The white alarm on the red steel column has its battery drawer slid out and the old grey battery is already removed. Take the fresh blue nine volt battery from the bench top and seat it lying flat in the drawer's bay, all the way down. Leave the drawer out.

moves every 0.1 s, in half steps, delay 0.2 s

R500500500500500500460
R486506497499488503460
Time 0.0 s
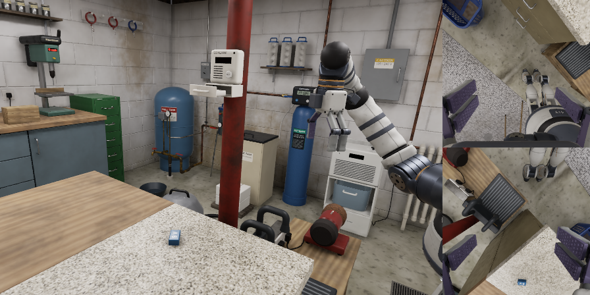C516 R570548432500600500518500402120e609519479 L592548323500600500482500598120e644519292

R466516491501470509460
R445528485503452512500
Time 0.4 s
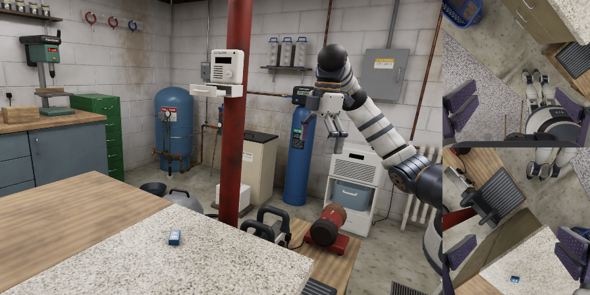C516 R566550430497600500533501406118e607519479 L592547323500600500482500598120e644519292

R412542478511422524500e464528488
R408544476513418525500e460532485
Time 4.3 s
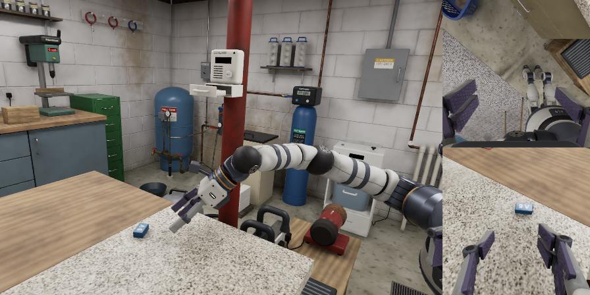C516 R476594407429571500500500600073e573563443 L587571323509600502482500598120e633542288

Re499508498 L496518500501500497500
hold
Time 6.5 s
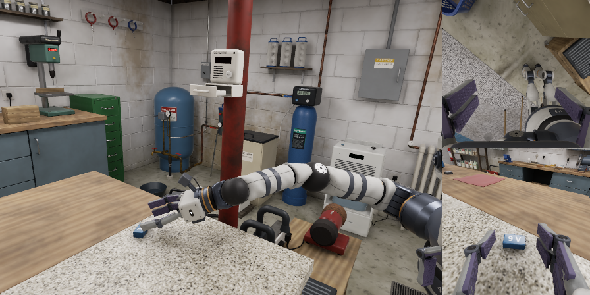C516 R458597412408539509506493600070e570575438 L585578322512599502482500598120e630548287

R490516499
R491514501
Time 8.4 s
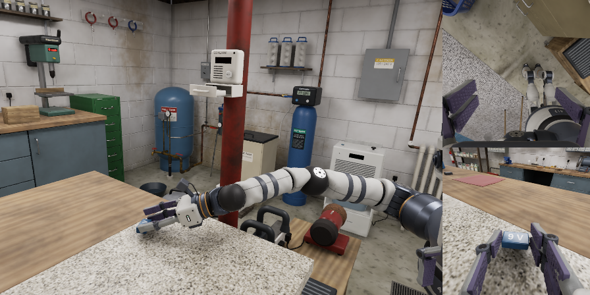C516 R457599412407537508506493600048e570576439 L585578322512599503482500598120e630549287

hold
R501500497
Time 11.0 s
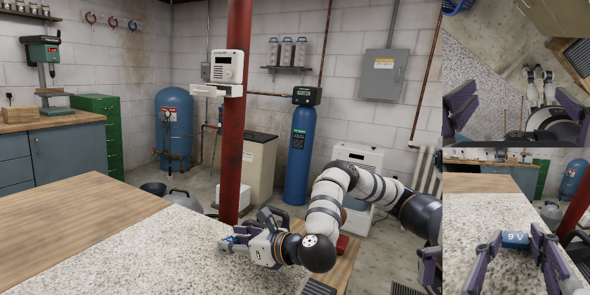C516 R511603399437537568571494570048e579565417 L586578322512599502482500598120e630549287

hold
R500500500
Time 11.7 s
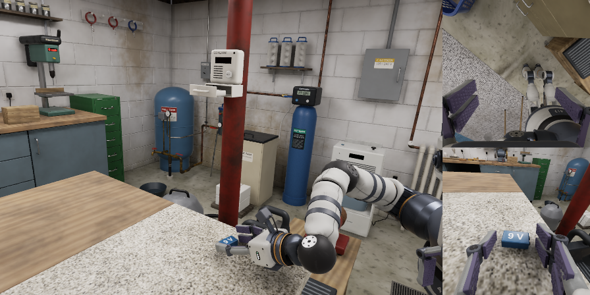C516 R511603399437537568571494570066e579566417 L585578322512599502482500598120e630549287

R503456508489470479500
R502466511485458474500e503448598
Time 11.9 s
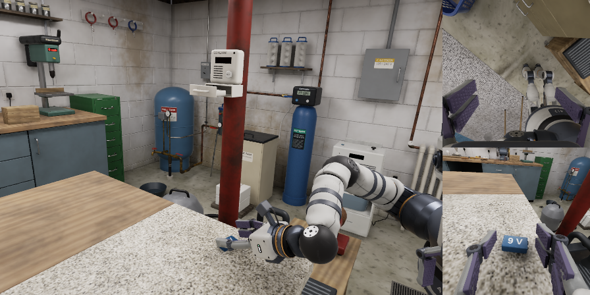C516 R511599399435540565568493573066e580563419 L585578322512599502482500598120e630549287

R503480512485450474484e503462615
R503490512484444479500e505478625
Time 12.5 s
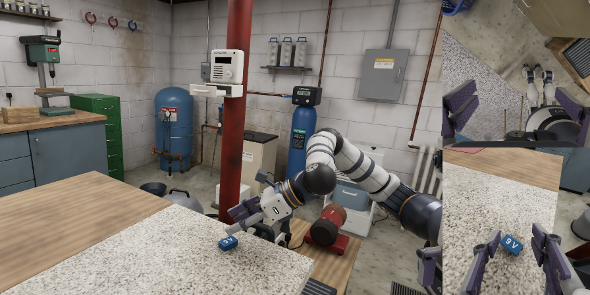C516 R512592402424563517517495598050e582551451 L585578322512599503482500598120e630549287

R505506511486438511500e523556616
R505508511488438518500
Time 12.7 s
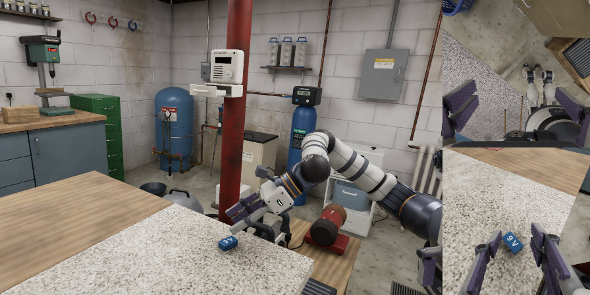C516 R513592403423564496494499600050e582555465 L585578322512599503482500598120e630549287

R505508511486442523500
R506510513488450526500
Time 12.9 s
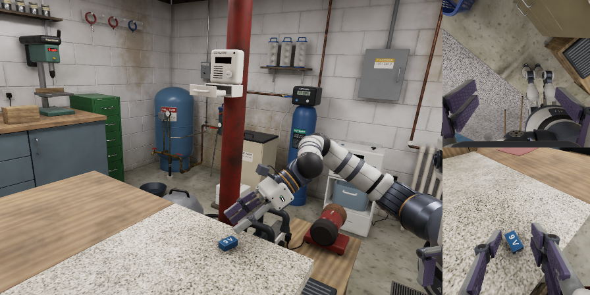C516 R514593404423559475472503596050e584561477 L585578322512599503482500598120e630549287

R505508511490460525500
R503508508491470523500
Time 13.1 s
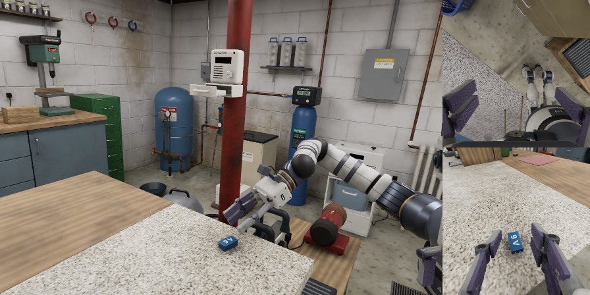C516 R514593406425550457453504588050e588567488 L585578322512599503482500598120e630549287

R502506506492480517500
R502506503495488510500
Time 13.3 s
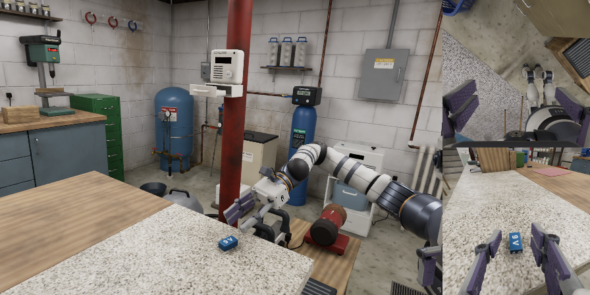C516 R515594407427541446441502581050e591572494 L585578322512599503482500598120e630549287

R501504502
hold
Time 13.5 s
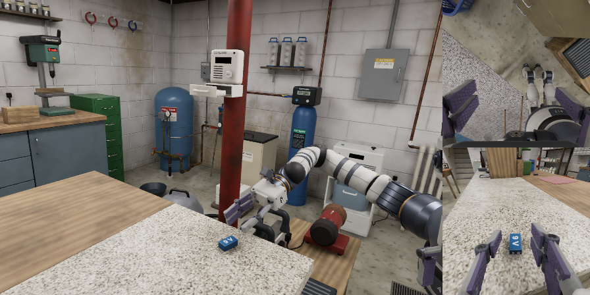C516 R515594407428536440436500577050e593576497 L585578322512599503482500598120e630549287

hold
R488502489502500499494
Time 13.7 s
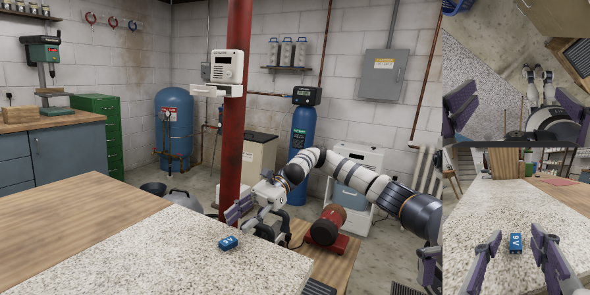C516 R515595407429535439435500576050e594577498 L585578322512599502482500598120e630549287

R477504479502500496500
R474514479502500496500
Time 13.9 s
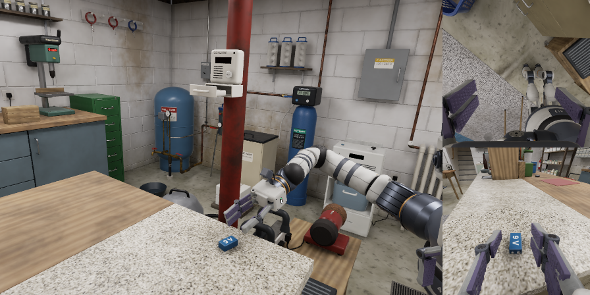C516 R515595407429535439435500576050e594576498 L585578322512599502482500598120e630549287

R483524485
R490528492502500499500
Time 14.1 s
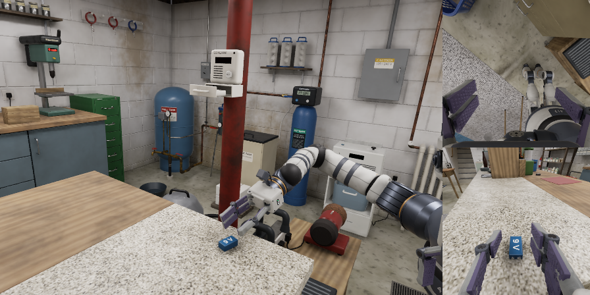C516 R512596404429537439435500576046e592575495 L585578322512599502482500598120e630548287

R496528498
R500522500500500500500
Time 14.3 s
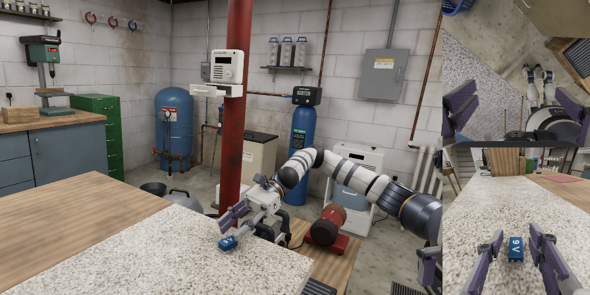C516 R510599403430538440435500576044e590575493 L585578322512599502482500598120e630548287

R501516502
R500508500
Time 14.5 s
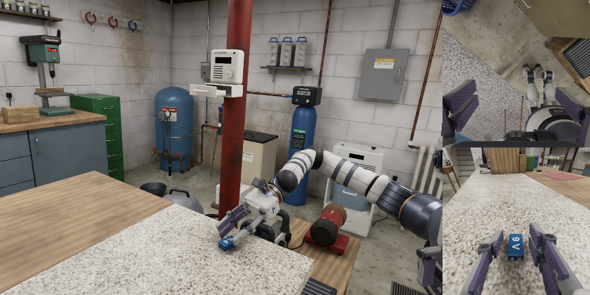C516 R510601403430538440435500576044e589576493 L585578322512599502482500598120e630548287

hold
hold
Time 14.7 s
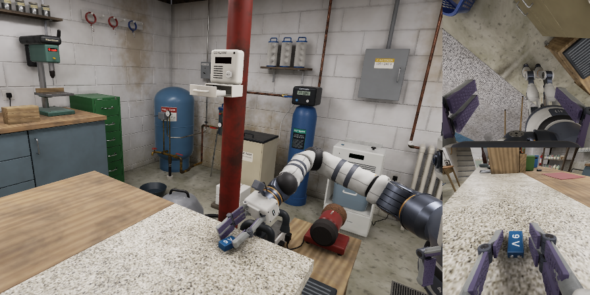C516 R510603403430538440435500576044e589577493 L585578322512599502482500598120e630549287

R500500500500500500473
hold
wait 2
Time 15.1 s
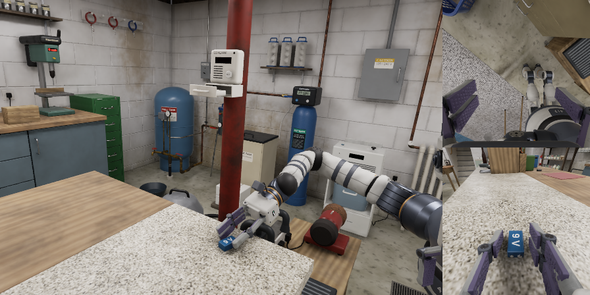C516 R510603403430538440435500576044e589578493 L585578322512599502482500598120e630549287

hold
hold
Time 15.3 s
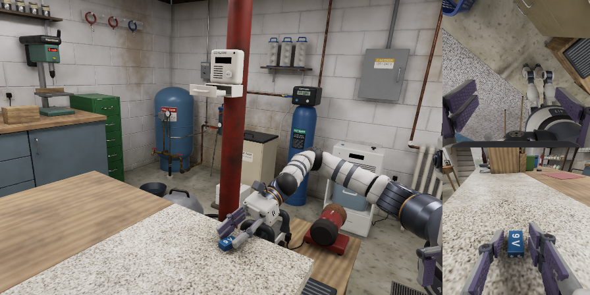C516 R510603403430538440435500576035e589578493 L585578322512599502482500598120e630549287

hold
hold
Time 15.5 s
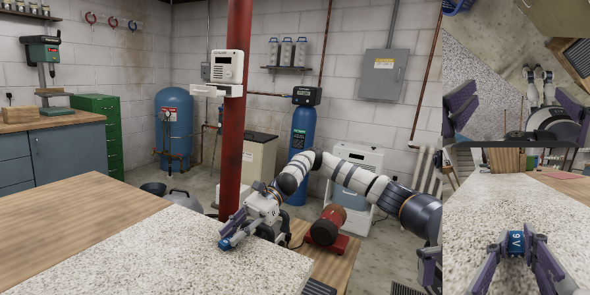C516 R510603403430538440435500576025e589578493 L585578322512599502482500598120e630549287

R500496500 L500494500
R502480499e505466497 L500482500e505480504
R503460501498500501500e510432494 L503464501499500503500e512458507
R503444501499500503500e514414489 L504450500e518442510
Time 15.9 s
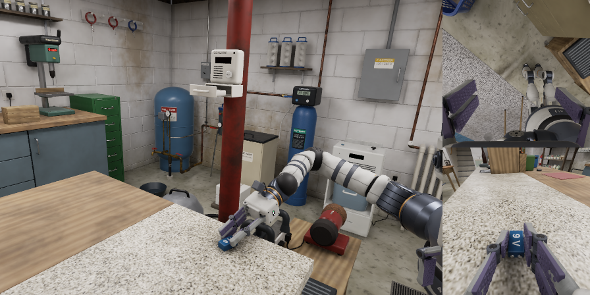C516 R510603403430538440435500576025e589577493 L585578322512599502482500598120e630548287

R503442501e515412486 L503444501e520436516
R501444502e515418486 L501446502e521434518
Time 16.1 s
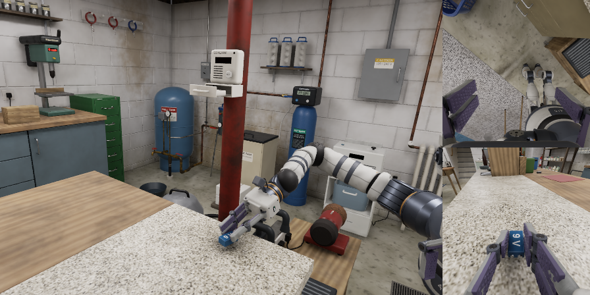C516 R510598403430537439435500576025e590570493 L586574322511599502482500598120e632544288

R501454502e511430488 L503456501499500503500e522436516
R500454500501500502500e511434488 L503456501e526432519
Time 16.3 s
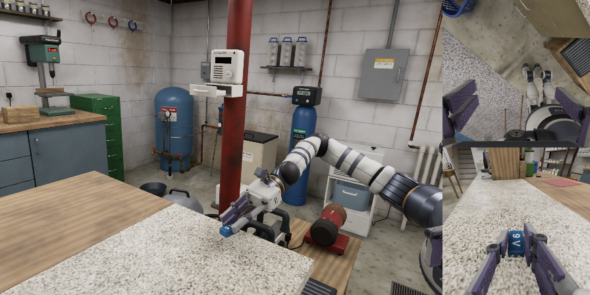C516 R511591403429536439435500576025e591561491 L586568322511599502482500598120e633537290

R500456500e510438486 L503456501e528428525
R501458502e512438485 L500458500e531422533
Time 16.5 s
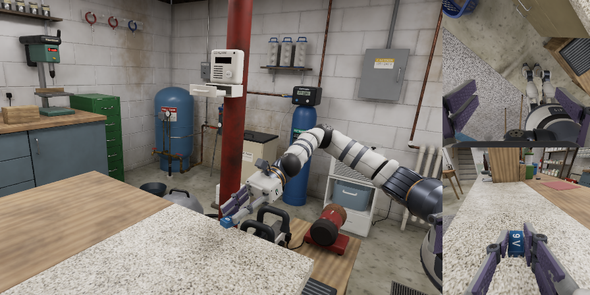C516 R511586403429536439435500576025e593553490 L586562322510599502482500598120e636530292

R500466500e511442484 L497464499500500500500e529420541
R500482500501500497500e507454481 L494476499e523428543
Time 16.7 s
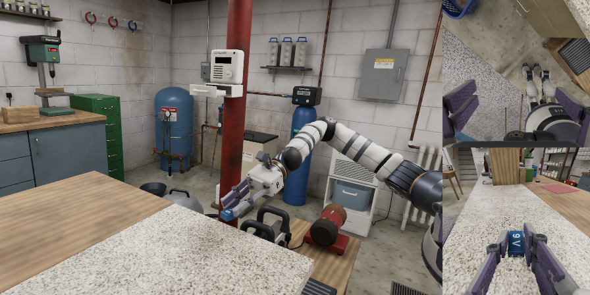C516 R511581403429536439435499576025e594546489 L587558323510599502482500598120e639522294

R496502500501502494500e502474484 L492492498501500497500e513444542
R497516499e496494491 L494506499e503472527
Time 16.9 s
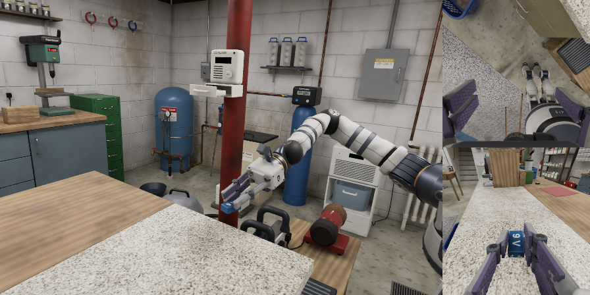C516 R511577403429536439434499576025e595540487 L587553323510599502482500598120e642514299

R498516501 Le500492512
L500500500
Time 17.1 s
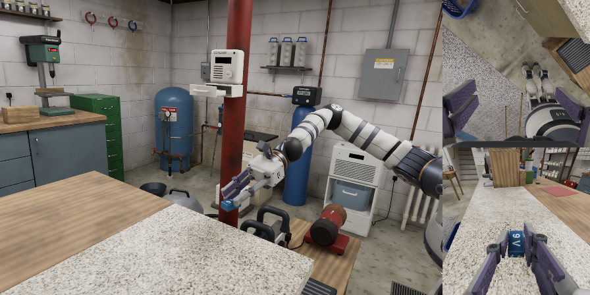C516 R510576403429537439435500576025e596536485 L586552322511599503482500598120e643507303

hold
R502494499
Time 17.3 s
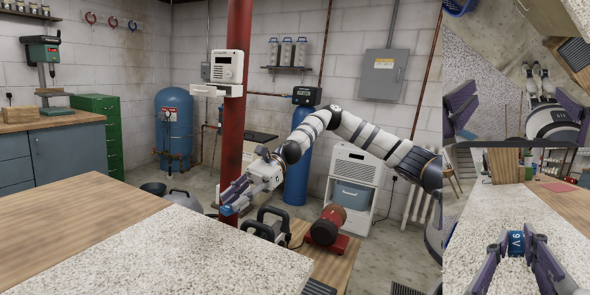C516 R510579403430538440435500576025e595538485 L585554322513599503482500598120e643507305

R500486504500504500500
R501464513501510497500
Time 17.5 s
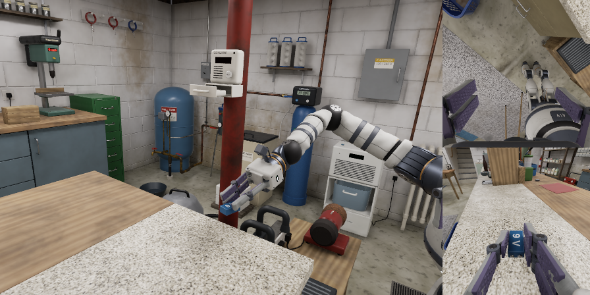C516 R510578403430538440435500576025e595537485 L585553322512599503482500598120e643506305

R505442526500516496500
R506426532501524494500
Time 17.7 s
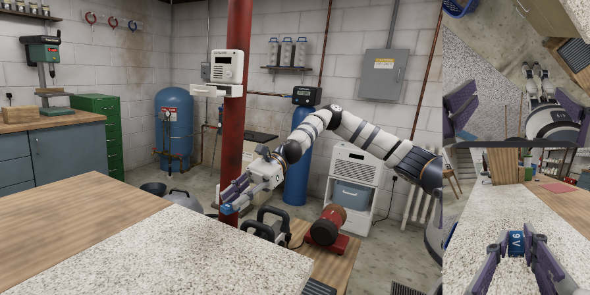C516 R510577403429538441436500577025e595536485 L585553322512599503482500598120e643506305

R506418539501530494500 L500500500
R505410544503532493500e551426476
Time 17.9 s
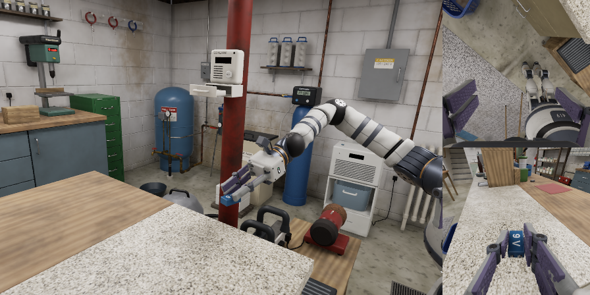C516 R511571406426539444440502580025e598531484 L585553322512599503482500598120e643506305

R505412544503534493500e541452490
R507416543503534493500e524478501
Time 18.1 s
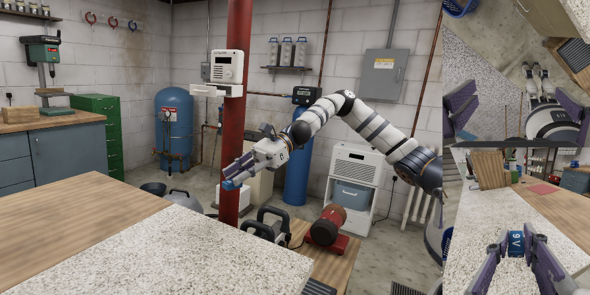C516 R511563410422540453449503586025e604522482 L585553322512599503482500598120e643506305

R508418545501536494500e513492506
R506426546501536494500e507496500
